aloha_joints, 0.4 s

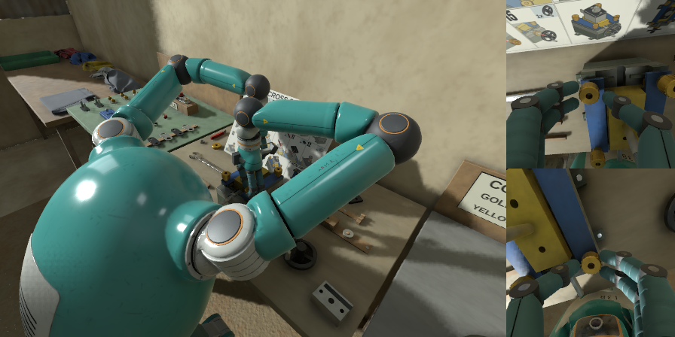R joints 137 56 -77 134 -64 82 35, 299 -54 961, 0 -1 -100, -31 -95 0, 23, tips 0 -22 144, 12 19 146, -12 18 146. L joints 131 54 -79 109 -69 89 -15, 429 45 962, -1 0 -100, -16 -99 0, 28, tips 0 23 145, 12 -22 147, -12 -22 146. Torso joints 376. Base. Camera -96 -437 1453, 58 54 -61, 69 -72 2
[2.292, 0.938, -1.387, 1.909, -1.211, 1.548, -0.266, 0.22, 0.000, 0.023, 0.145, 0.012, -0.022, 0.147, -0.012, -0.022, 0.146, 2.396, 0.977, -1.339, 2.337, -1.115, 1.438, 0.610, 0.18, 0.000, -0.022, 0.144, 0.012, 0.019, 0.146, -0.012, 0.018, 0.146, 0.376, 0.000, 0.000, 0.000]

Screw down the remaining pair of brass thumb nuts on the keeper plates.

[2.372, 0.956, -1.387, 1.922, -1.132, 1.568, 0.093, 0.26, 0.000, 0.026, 0.146, 0.012, -0.025, 0.147, -0.012, -0.025, 0.147, 2.370, 1.040, -1.240, 2.287, -1.056, 1.544, 0.216, 0.25, 0.000, -0.025, 0.145, 0.012, 0.025, 0.147, -0.012, 0.024, 0.146, 0.377, 0.000, 0.000, 0.000]
